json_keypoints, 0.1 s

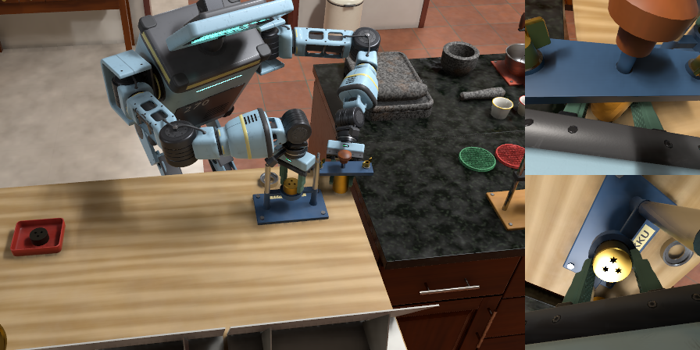R 566 -8 97, 0 0 -100, -96 -29 0, 47. L 595 161 41, 60 -63 -49, -73 -68 -1, 47. Base. Camera 1491 -806 1240, -59 44 -67, 59 81 2
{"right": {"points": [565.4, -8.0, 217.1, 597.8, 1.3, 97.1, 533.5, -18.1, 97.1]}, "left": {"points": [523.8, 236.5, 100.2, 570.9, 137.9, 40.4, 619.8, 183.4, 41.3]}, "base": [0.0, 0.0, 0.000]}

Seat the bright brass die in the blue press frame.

{"right": {"points": [565.1, -8.0, 217.2, 592.3, -0.4, 97.1, 537.2, -17.0, 97.3]}, "left": {"points": [522.8, 237.2, 102.7, 573.7, 141.7, 43.5, 615.4, 180.5, 44.3]}, "base": [0.1, 0.2, 0.001]}
